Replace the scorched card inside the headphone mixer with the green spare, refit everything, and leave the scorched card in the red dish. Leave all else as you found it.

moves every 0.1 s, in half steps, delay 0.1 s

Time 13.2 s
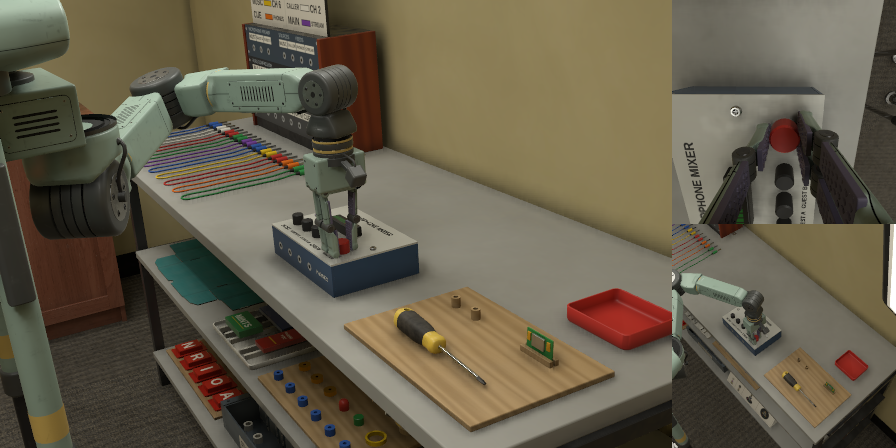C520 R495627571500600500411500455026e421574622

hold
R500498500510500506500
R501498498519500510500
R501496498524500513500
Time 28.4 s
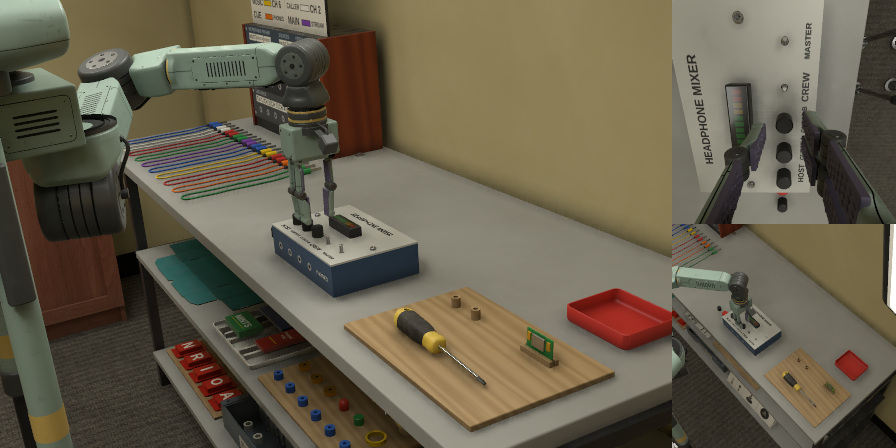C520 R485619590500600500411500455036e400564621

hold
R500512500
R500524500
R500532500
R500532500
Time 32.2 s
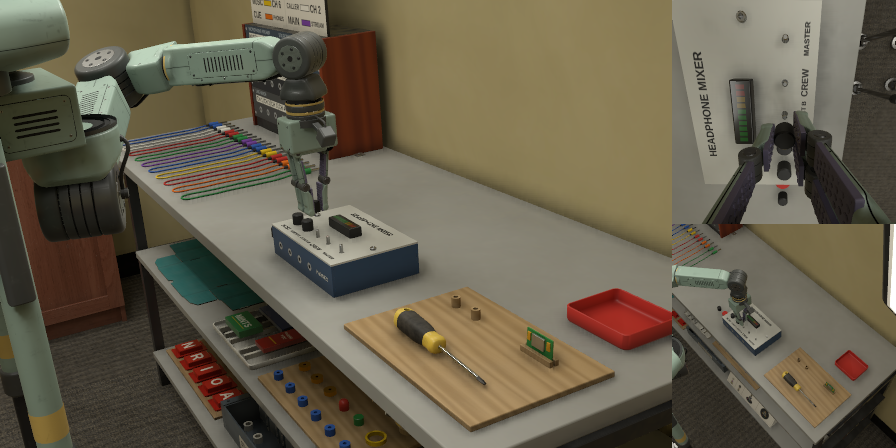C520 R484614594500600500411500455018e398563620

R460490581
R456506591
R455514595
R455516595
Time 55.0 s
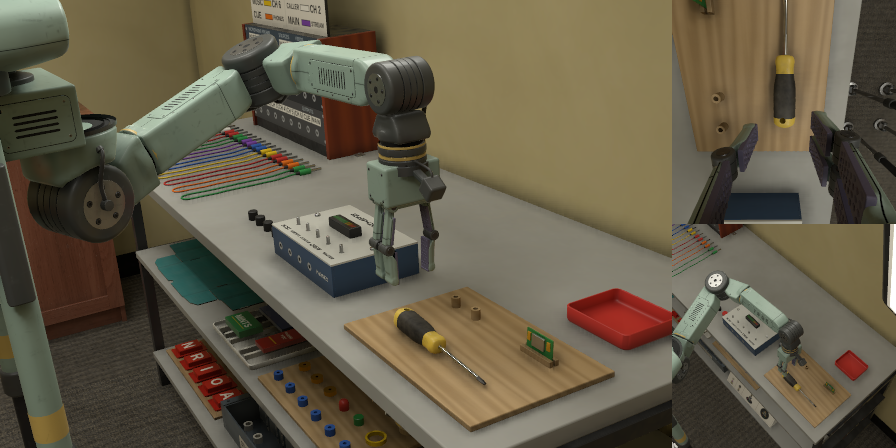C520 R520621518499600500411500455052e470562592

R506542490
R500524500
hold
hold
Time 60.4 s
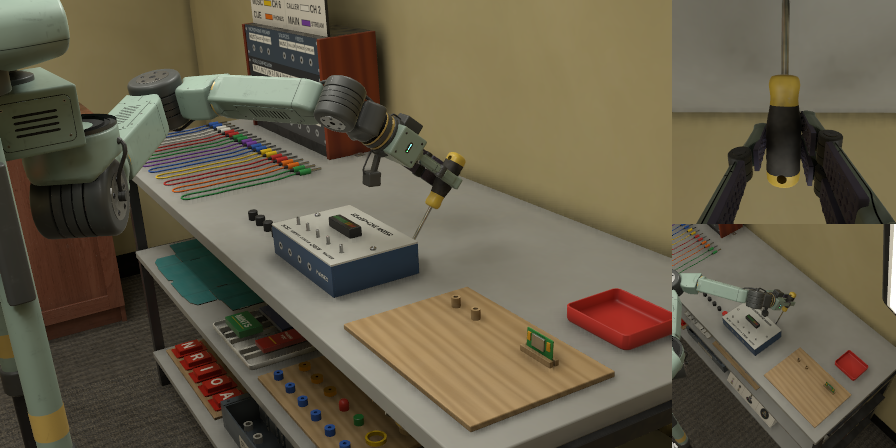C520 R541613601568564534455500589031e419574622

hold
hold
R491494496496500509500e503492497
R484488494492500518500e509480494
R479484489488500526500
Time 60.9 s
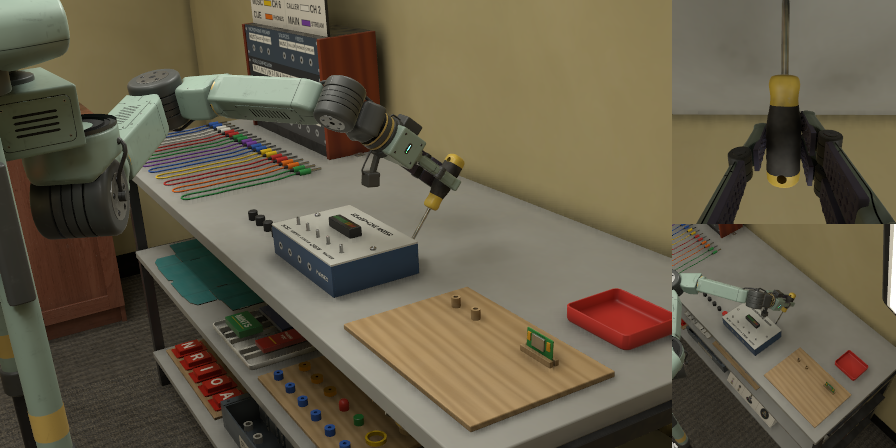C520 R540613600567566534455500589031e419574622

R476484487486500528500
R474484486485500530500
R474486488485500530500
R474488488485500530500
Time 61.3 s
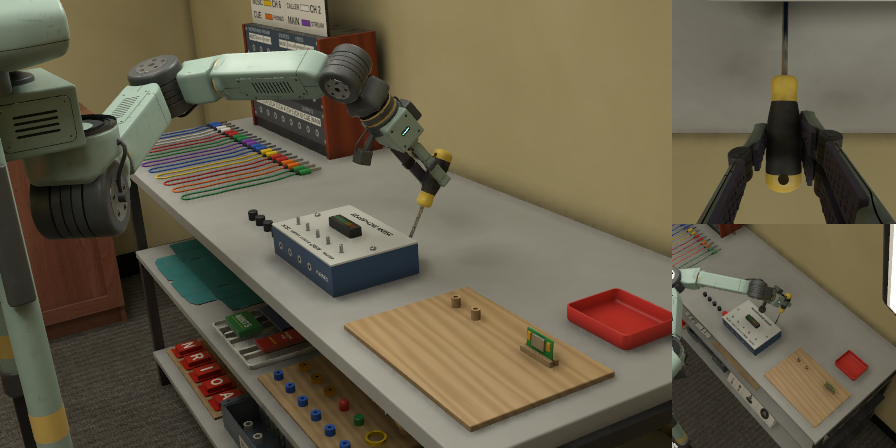C520 R535609598551582526455500589031e423566620

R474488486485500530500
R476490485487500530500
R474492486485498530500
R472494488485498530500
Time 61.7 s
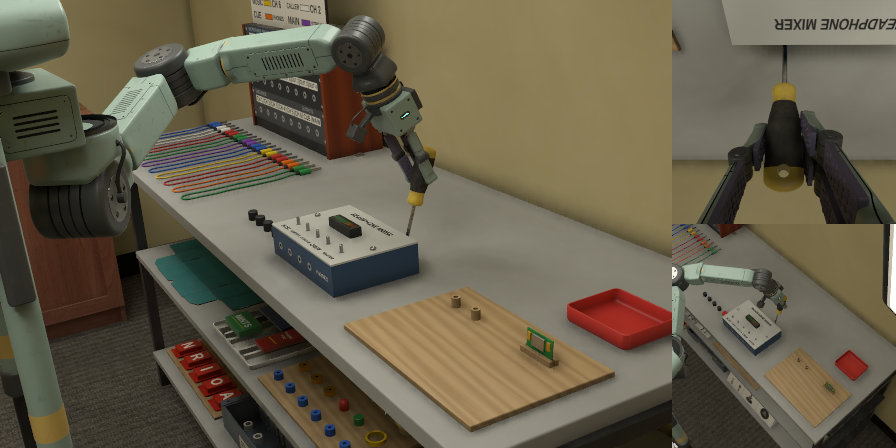C520 R529607595532593517455500589031e427563618

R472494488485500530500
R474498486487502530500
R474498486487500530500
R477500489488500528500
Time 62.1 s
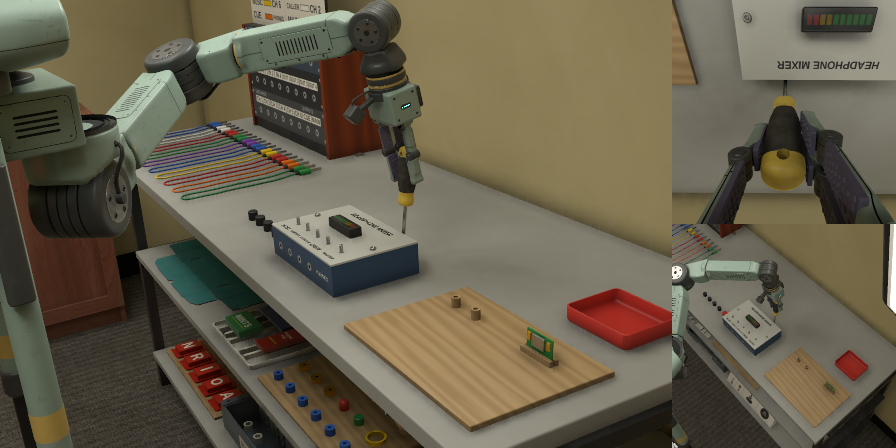C520 R524606592512599506455500589031e433562616

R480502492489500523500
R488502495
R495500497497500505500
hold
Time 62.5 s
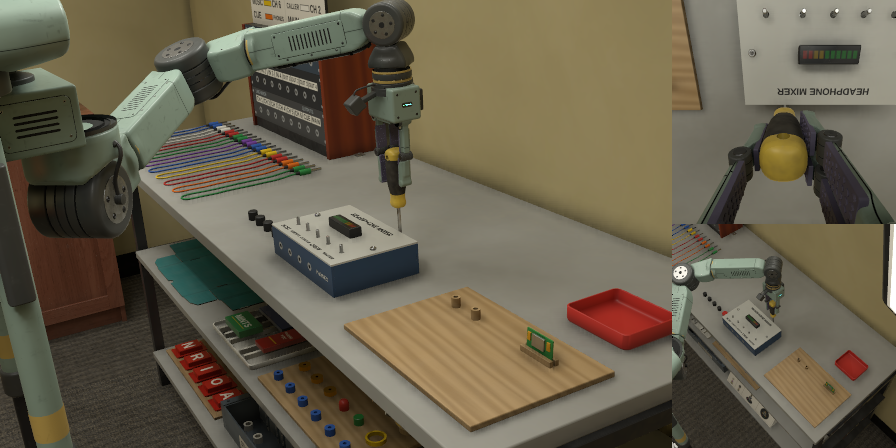C520 R520606590500600500455500589030e435562615

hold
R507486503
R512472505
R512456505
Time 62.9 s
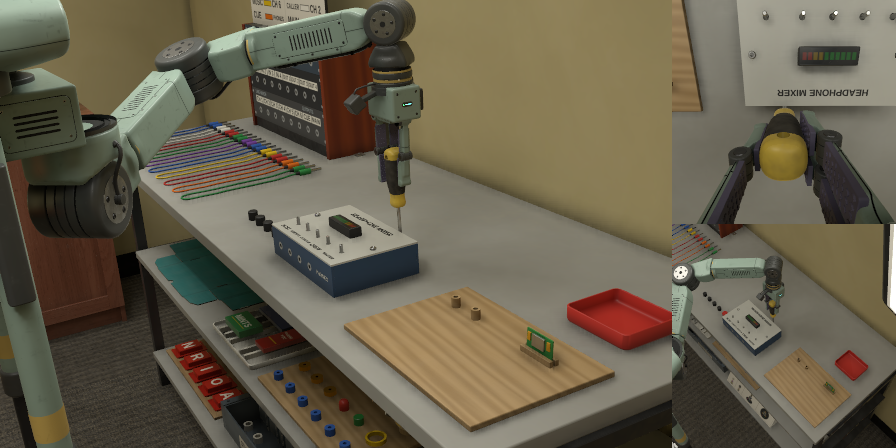C520 R521604591499600499455500589030e437561614

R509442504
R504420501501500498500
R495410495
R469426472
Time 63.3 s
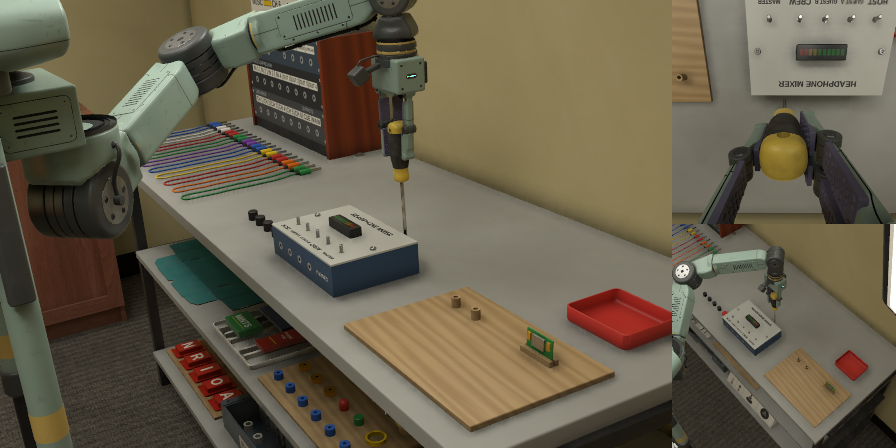C520 R522590591499600499455500589030e438554611

R443458452
R429486443
R429502443
R446506453
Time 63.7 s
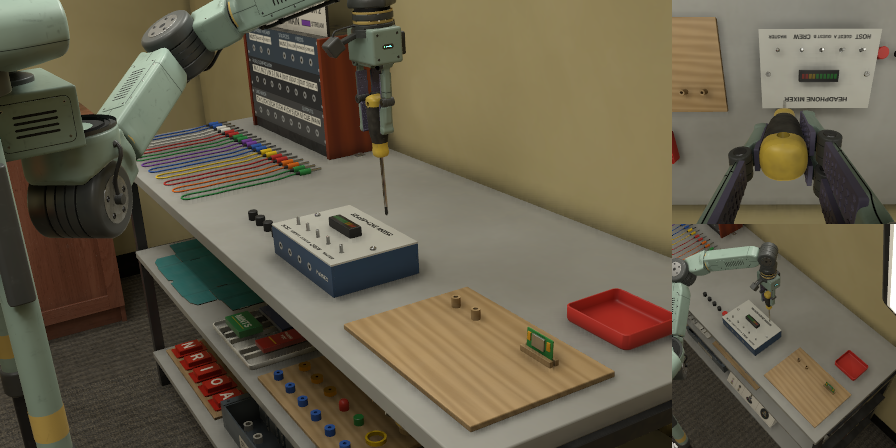C520 R510582581500600500455500589030e429550612

R464504468
R482504484
hold
hold
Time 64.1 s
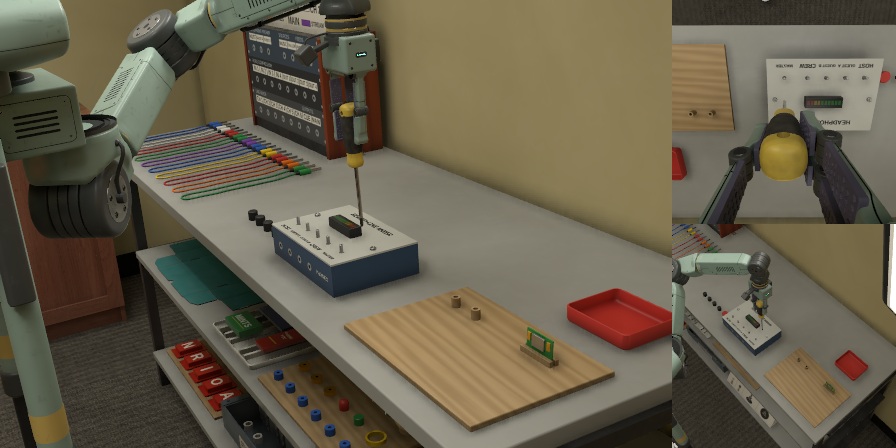C520 R504583575500600500455500589030e427550613

hold
R507510494
R513522487500498500500
R519528483
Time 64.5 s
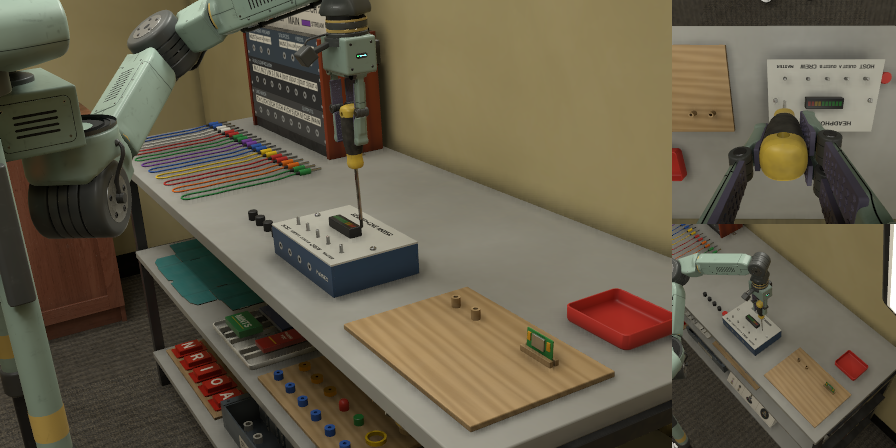C520 R505584574500600500455500589030e428551613

R519528483
R512522489
R505516495
R502514500
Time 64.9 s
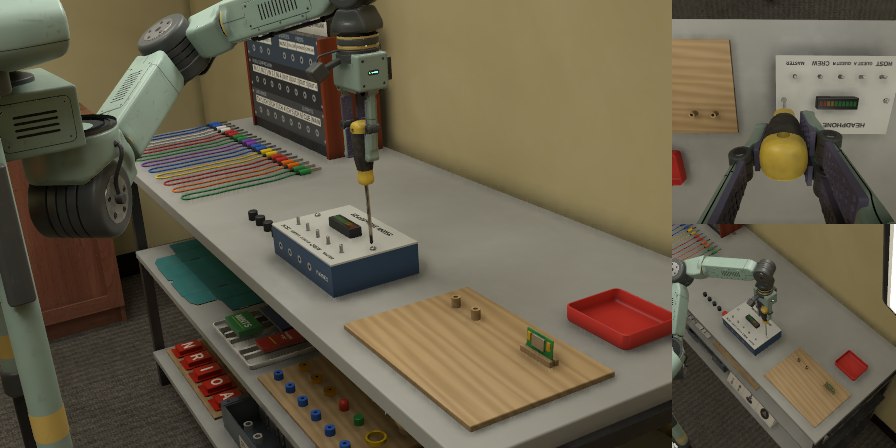C520 R508590571500600500454500589030e431552613

R500512500e496498501
R500508500
hold
R500508502500500500500
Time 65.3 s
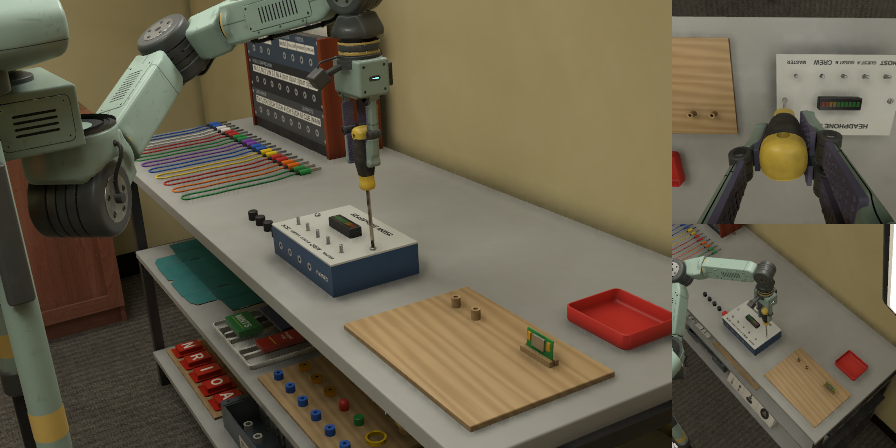C520 R508591571500600500454500589030e431552613

hold
R500508500500492500500
R502508500500454500500
R502506500500414500500e495492497
R502506500500392500500
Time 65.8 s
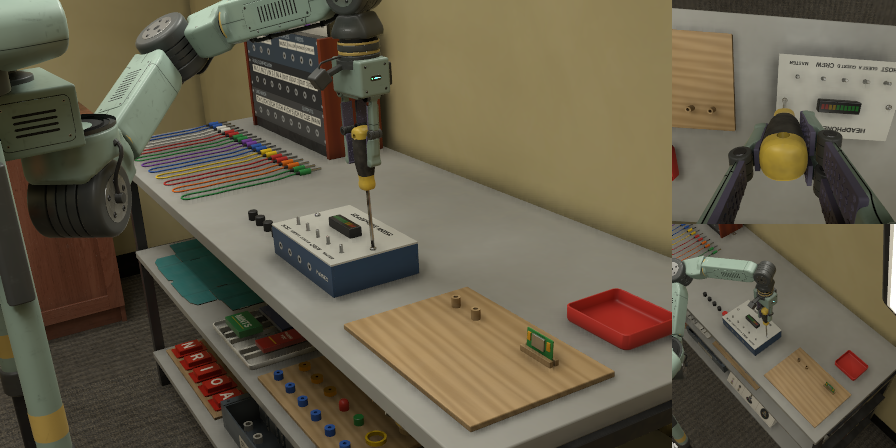C520 R508591571500600500443500582030e430550612

R502508501500388500500e498500500
R502506501500390500500e502504501
R502506501500390500500e502504501
R502506501500388500500e502506501
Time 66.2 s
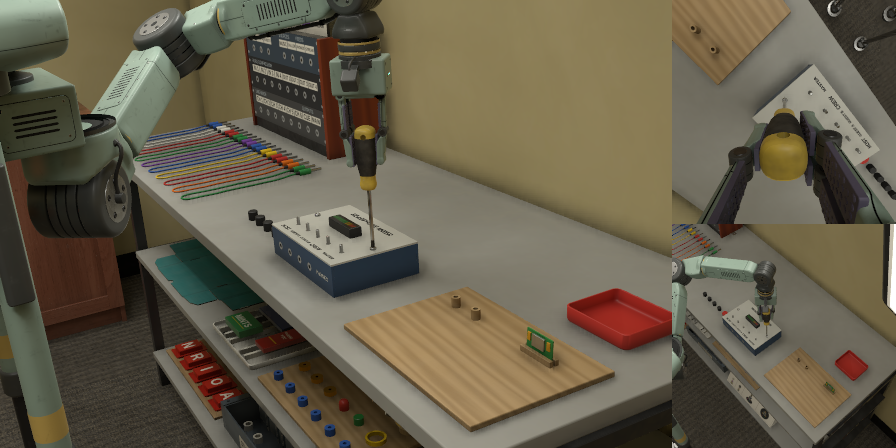C520 R508591571500600500401500515030e430549611

R502506501500390500500e500500500
R502506501500388500500e502504501
R500506502500386500500e499502502
R500506502500388500500e499504502
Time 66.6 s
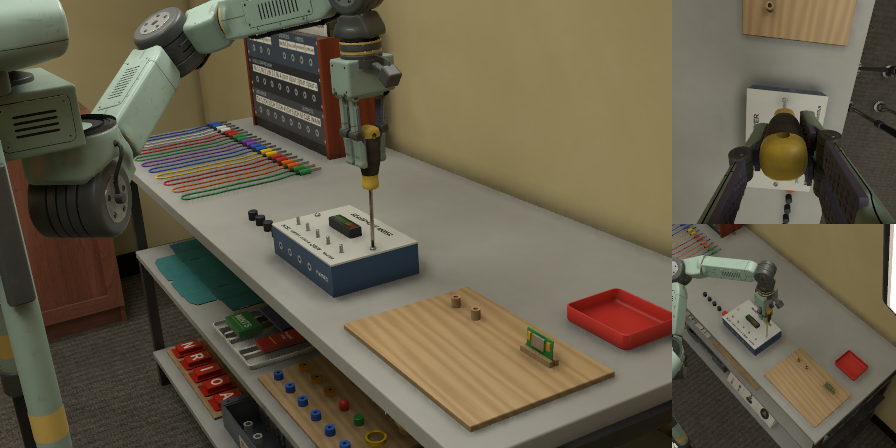C520 R509591572500600500429500430030e430549611

R500506502500388500500e499508504
R500506500500388500500e499504502
R500506500500390500500e499506504
R500506502500388500500e494496499
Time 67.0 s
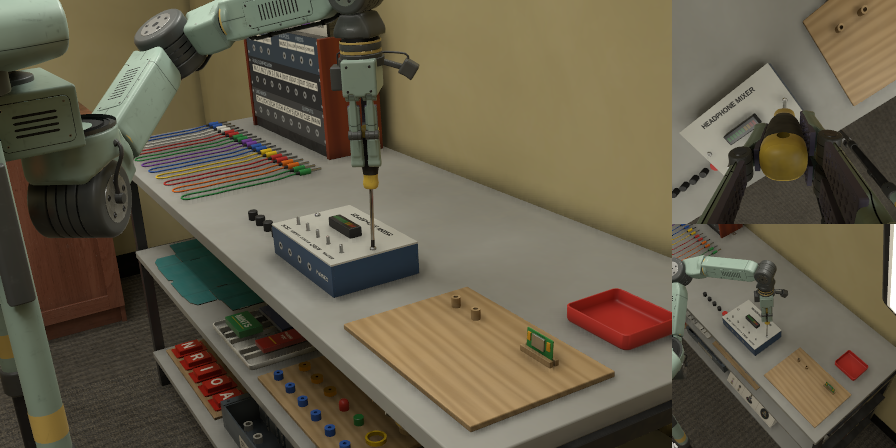C520 R508591572500600500494500400030e430549612

R500506502500386500500e496502501
R500506500500388498500e494502501
R500506500500390498500e497502503
R500506500500388498500e497506505
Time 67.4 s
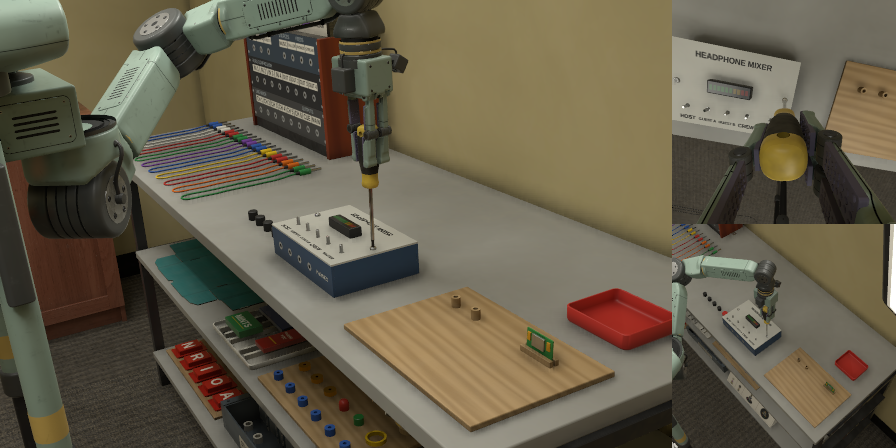C520 R508591572500600500569500427030e430549611

R500506500500386500500e497502503
R500506500500388500500e499504502
R500506498500390498500e492494500
R500506498500388498500e491492498
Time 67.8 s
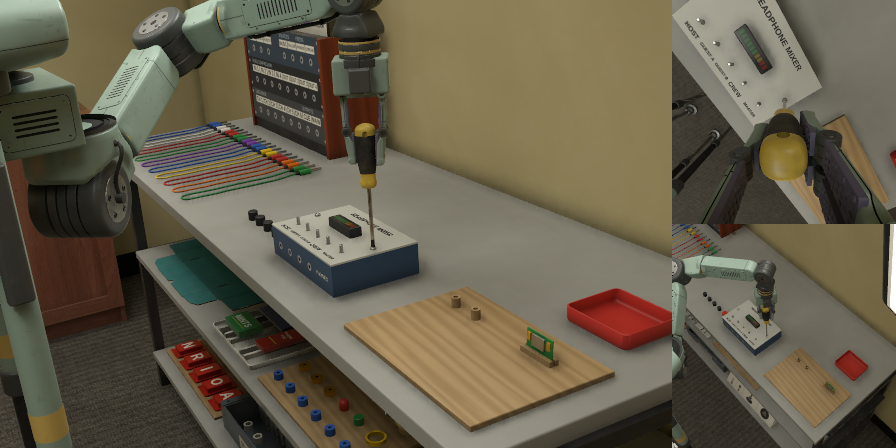C520 R508591572499600500599501512030e429548611

R500506498500396500500e493494497
R502500500500438500500
R502496501500494498500
R500494502500550498500
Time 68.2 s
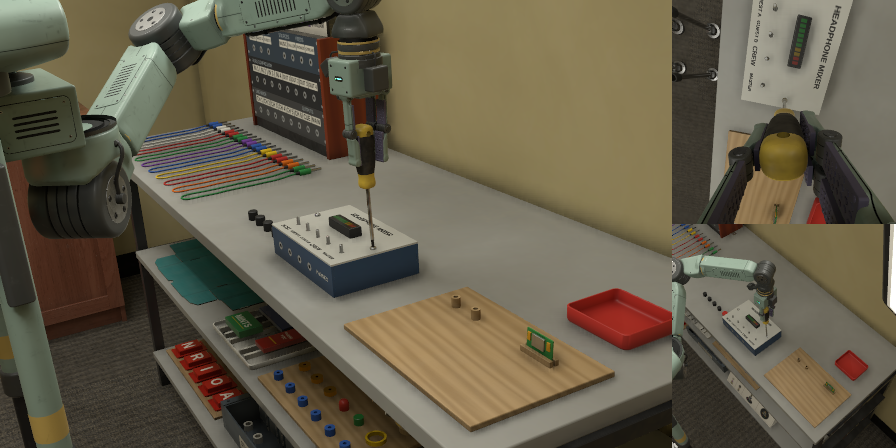C520 R508591572499600500577501563030e429547611

R500496500500592498500
R502500500500612498500
R502500501500616500500
R502500500500616500500
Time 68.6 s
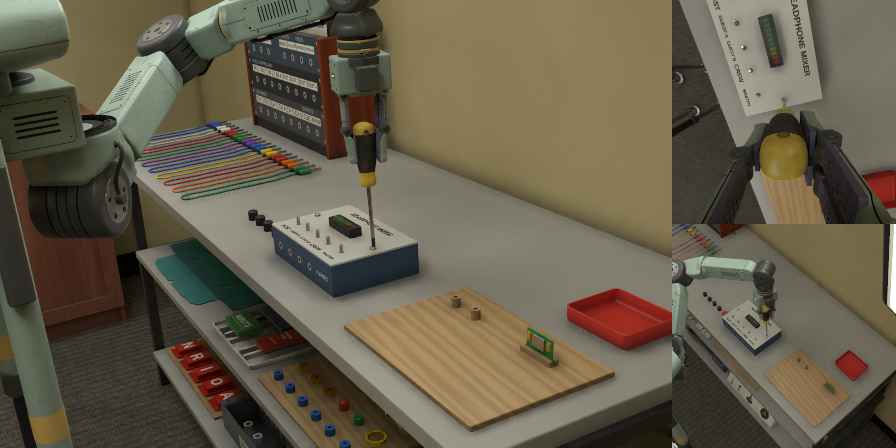C520 R508590572500600500600500501030e432555614

R502500500500614500500e507510503
R502500500500614500500e502500500
R502498500500618498500e498498500
R502500500500614498500e496498501
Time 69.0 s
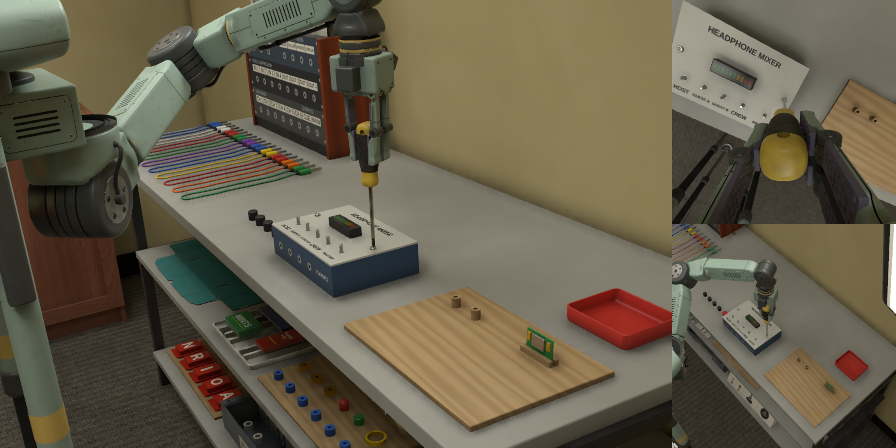C520 R508590572500600500573500432030e434557614

R500500500500612500500e500498500
R500500498500612500500e502502500
R501500498500614500500e504502499
R502500500500614500500e500496498
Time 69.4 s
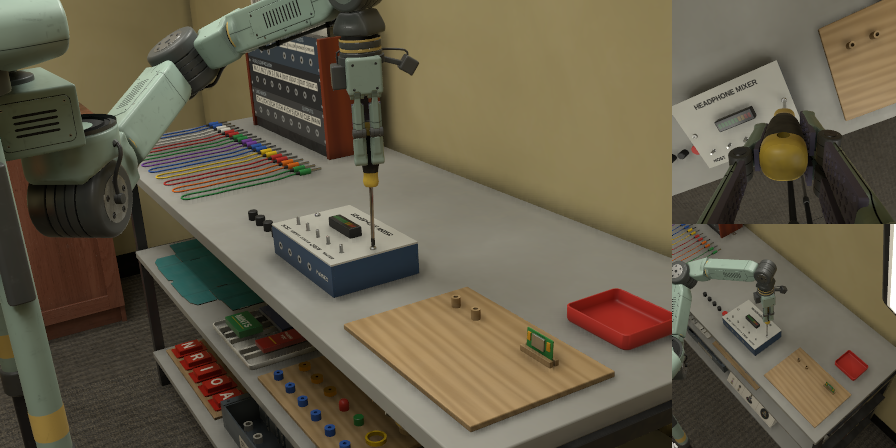C520 R508590572500600500497500400030e434557614

R500500500500618500500e502500500
R498500499500616500500e496498501
R500500498500616500500e502506501
R500498498500616500500e500500500
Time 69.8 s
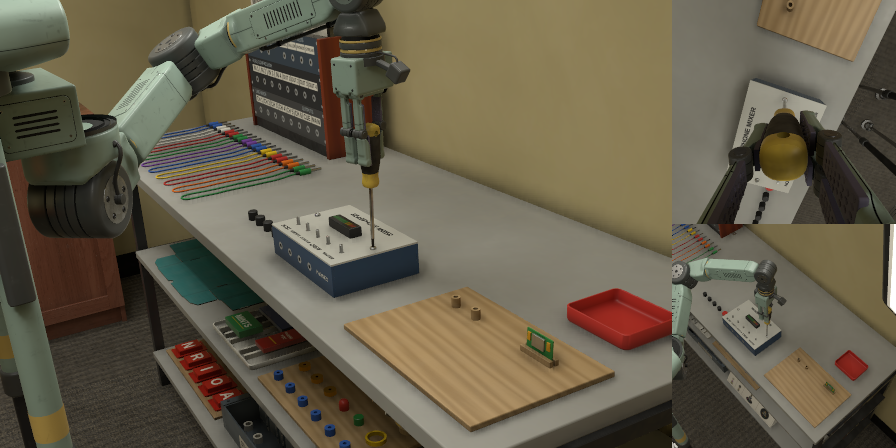C520 R508590571500600500416500445030e434558614

R500500498500616500500e498500500
R498500499500616500500e496498501
R498500500498616500500e496496501
R498498500498618500500e498500500
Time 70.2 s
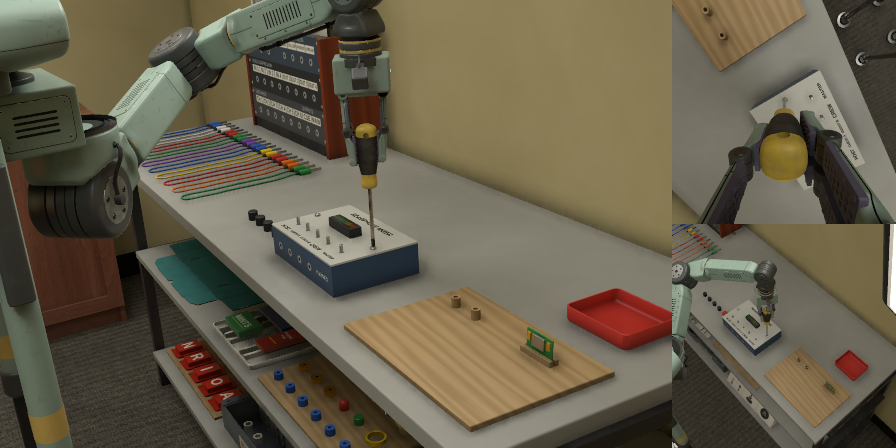C520 R508590571500600500401500517030e434558614

R498500500500608500500e494494499
R500506500500566500500e493490497
R500508500500518500500
R500506500500454500500
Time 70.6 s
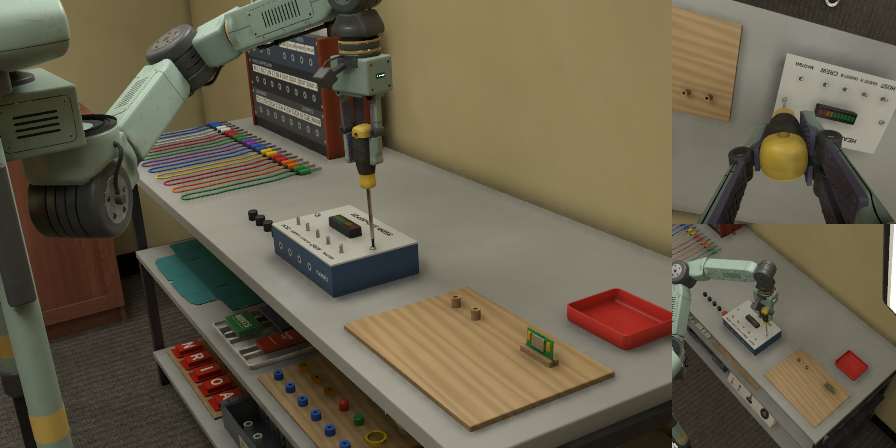C520 R508591571499600500438500579030e433556614

R502504500502408500500e488478495
R502504500502388500500
R502504501500382500500e486470491
R502504501500382500500e491486496
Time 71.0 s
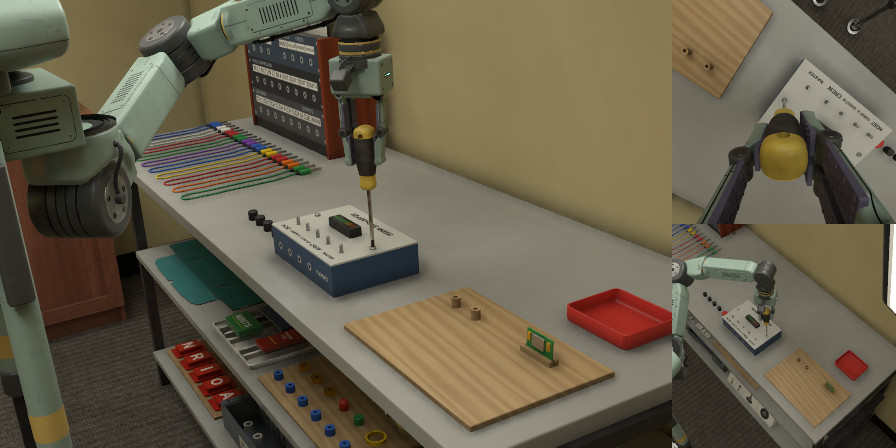C520 R508591571500600500406500535030e431551612

R502504501500380500500e500498498
R502504500500380500500e500500500
R502504501500382500500e500504502
R500504502500384500500e500504502
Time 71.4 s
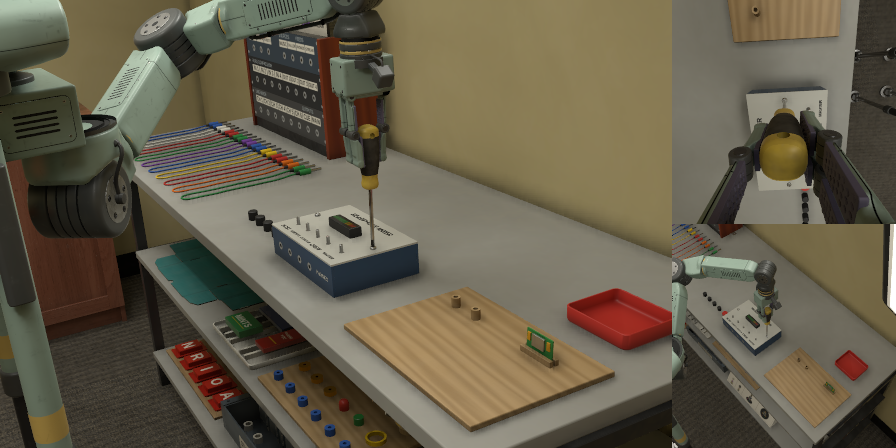C520 R508591571500600500419500441030e430549612

R500504502500382500500e498500500
R500504500500384500500e499502502
R500504500500382500500e498496499
R500504500500382500500e498502500
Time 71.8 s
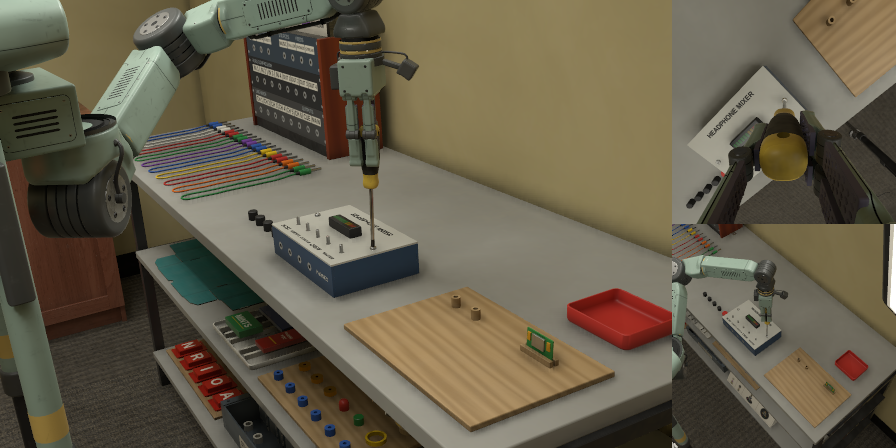C520 R508591572500600500481500402030e430549612

R500504500500382500500e501510504
R500504500500380500500e499502502
R500504500500382500500e499504502
R500504500500382500500e496498501
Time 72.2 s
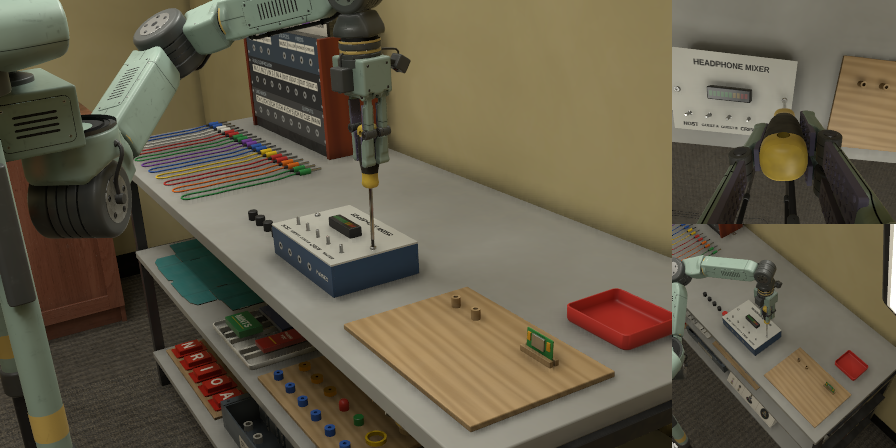C520 R508591572500600500571500430030e430549612

R500504500500384500500e496500501
R500504498500380500500e499508504
R500504498502382500500e496500501
R500504498500382500500
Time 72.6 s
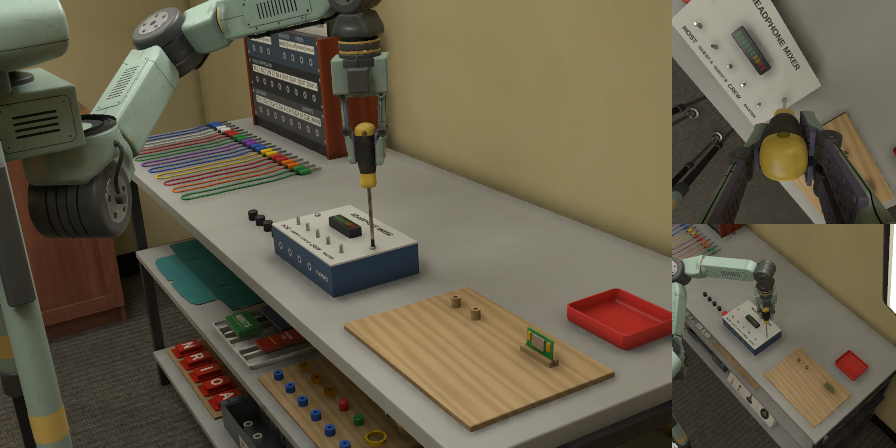C520 R508591572499600500600501509030e429549611

R500504498500390498500e491488496
R500504500502428500500
R502504500500474500500
hold
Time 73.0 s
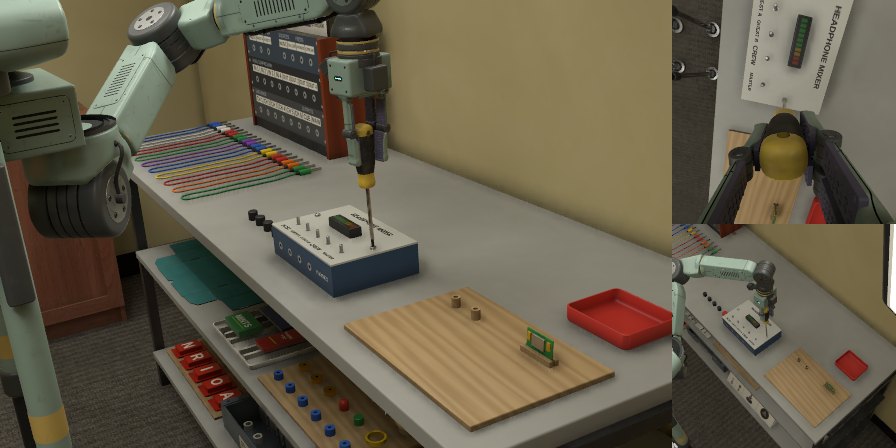C520 R508591572500600500576500565030e428546610

hold
R500500500500506498500e501510506
R500494502500518500500
R502494501500554500500
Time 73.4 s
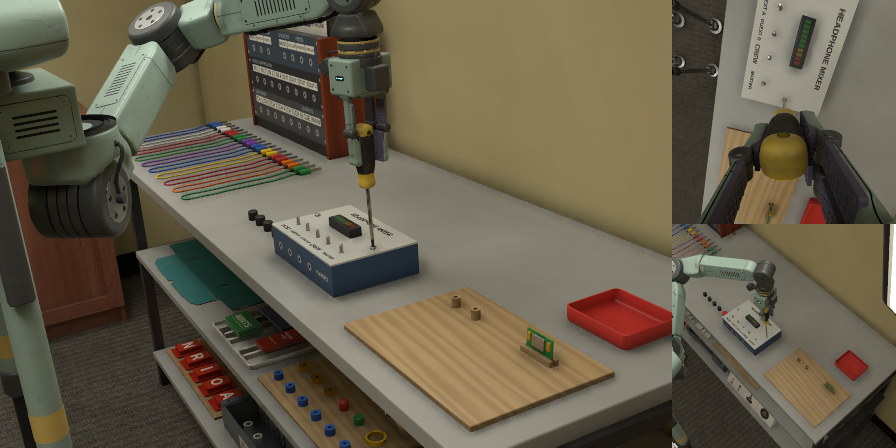C520 R508590572500600500577500564030e429548611

R502496500500594498500
R500500500500612498500
R502500501500614500500
R502500500500612500500e514522505
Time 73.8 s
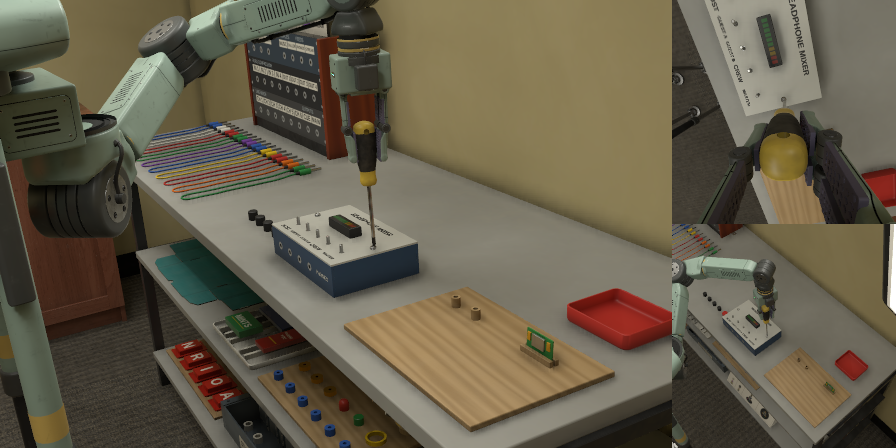C520 R508590572500600500599500511030e431554613

R502500500500616500500
R500500500502616500500e502502500
R502500500500616500500e500496498
R502498500500616500500e498494499
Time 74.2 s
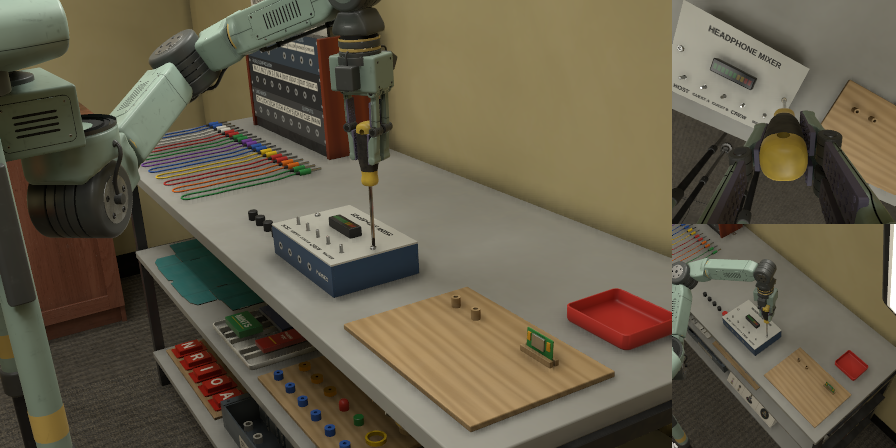C520 R508590572500600500574500433030e434558614

R502500500500616498500e498494499
R502500500500614500500e500500500
R500500498500616500500e502502500
R500500498500616500500e504506501
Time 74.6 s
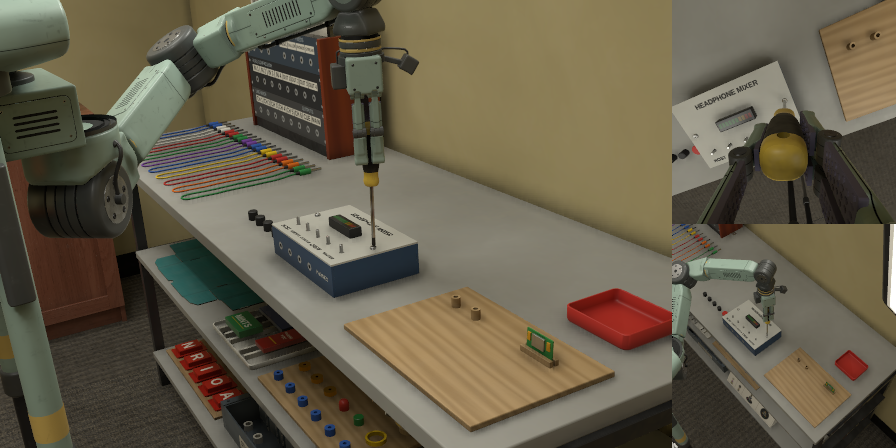C520 R509590572500600500487500401030e434557614

R500498498500616500500e498496500
R500498498498614500500e500500500
R500500498500614500500e498496499
R500500498500614500500e498496499
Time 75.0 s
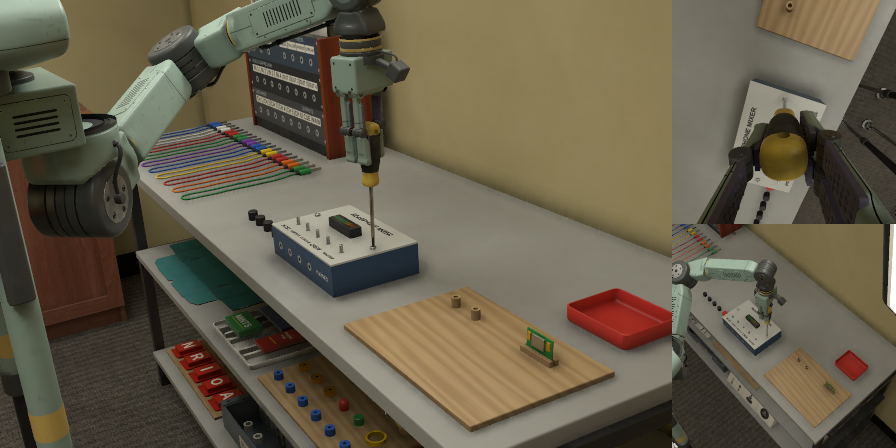C520 R508590571500600500422500437030e434557614

R498500499500616500500e500498500
R498500500500616500500e500504502
R498500500500614500500e500506502
R498500500500616500500e498498500
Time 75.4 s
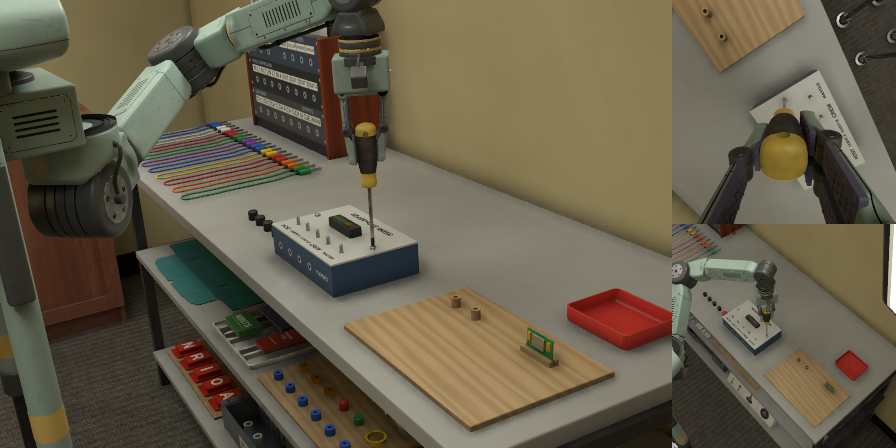C520 R508590571500600500404500528030e434558614

R498500500500608500500e500500500
R500504500500566500500
R500508500500516500500
R502506500500456500500
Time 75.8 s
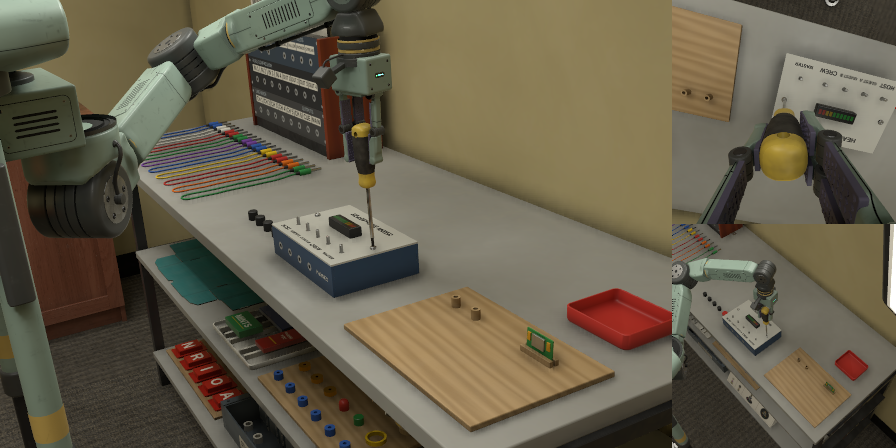C520 R508590571500600500438500578030e434558614

R502504500500408500500
R502504500500386500500e484468492
R502504500500384500500
R502504501500380500500
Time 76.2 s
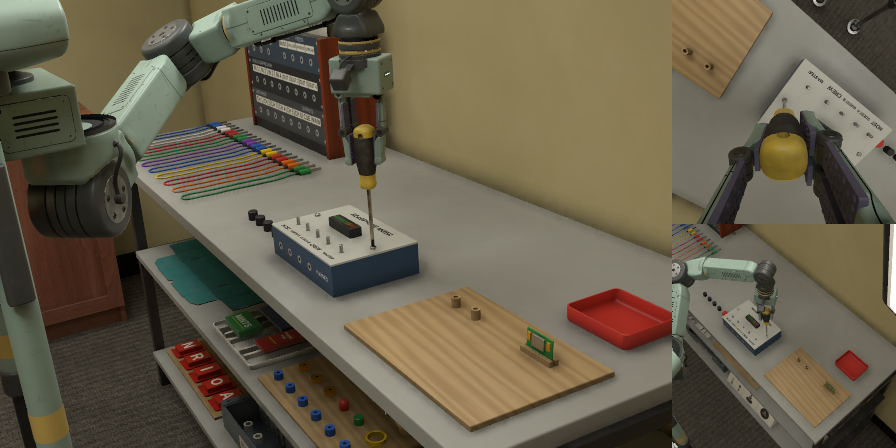C520 R508590571500600500403500524030e431551612

R502504501500382500500e490484494
R502504501500382500500e503508503
R502504501500384500500e500502502
R500504502500382500500e499502502
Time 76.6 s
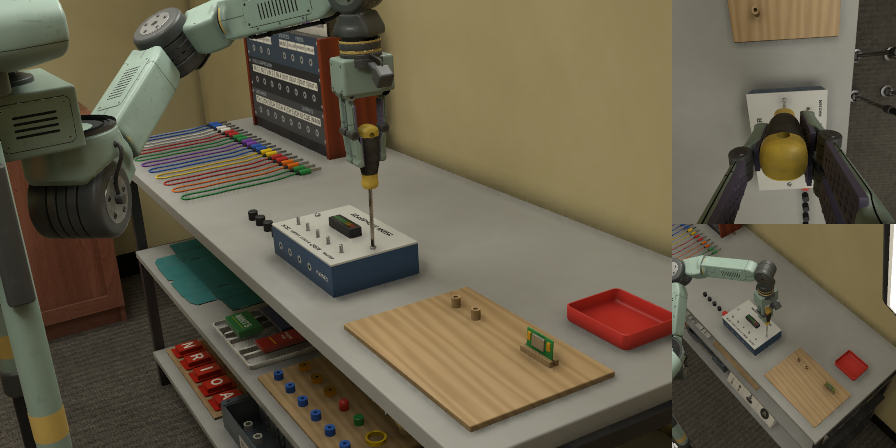C520 R508590571500600500413500451030e430549611

R500504502500382500500e496500501
R500504502500384500500e498500500
R500504500500382500500e501508504
R500504500502380500500e498500500
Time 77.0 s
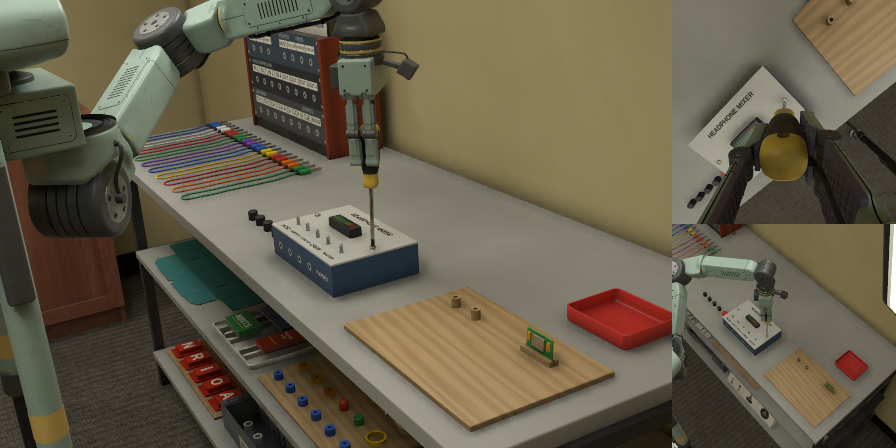C520 R508590572500600500492500400030e430549612

R500504500500380500500e498500500
R500504502500380500500e496500501
R500504500500384500500e496500501
R500504500500382500500e499508504
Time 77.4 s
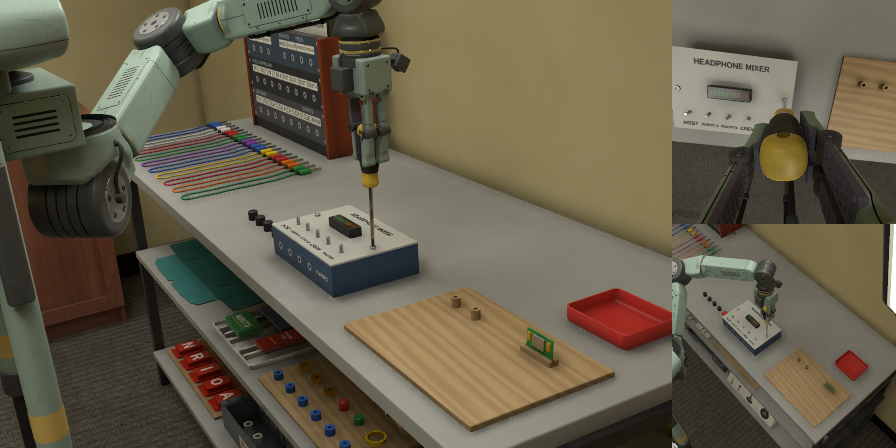C520 R508590572500600500564500423030e430549611

R498504499500382500500e497504503
R500504498500382500500e496500501
R500504498500384500500e494494499
R500504498500380500500e488480493
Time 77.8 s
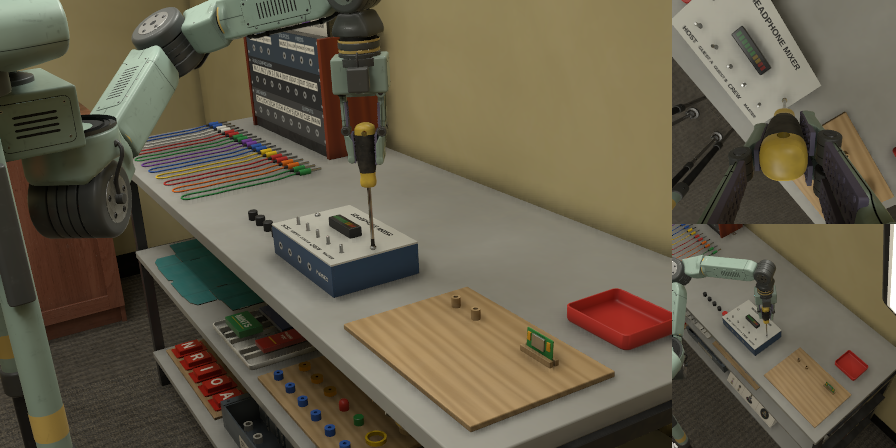C520 R508590572500600500600500509030e429548611

R500502498500388500500e493490497
R500498500500438500500e503508503
R502494500500492500500
R502494501500550498500
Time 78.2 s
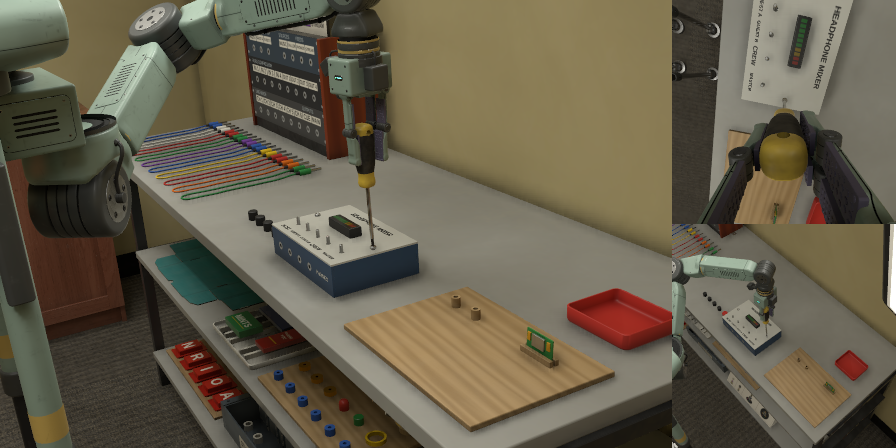C520 R508590572499600500577500564030e429547611

R500496500500592498500
R500500500500610500500e517534512
R502500500500618500500
R502500500500614500500
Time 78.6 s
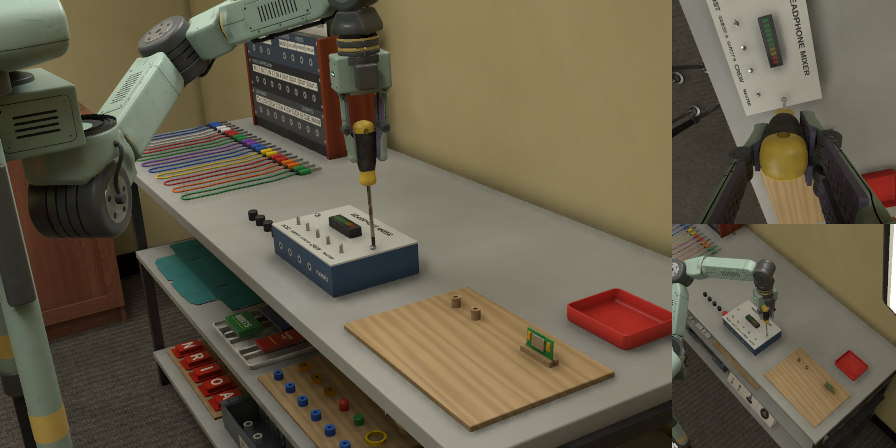C520 R508589572500600500600500501030e433555614

R502500500500614500500e509518504
R502500501500614500500e500496498
R502498500500616500500e495490497
R502500500500614498500e500500500
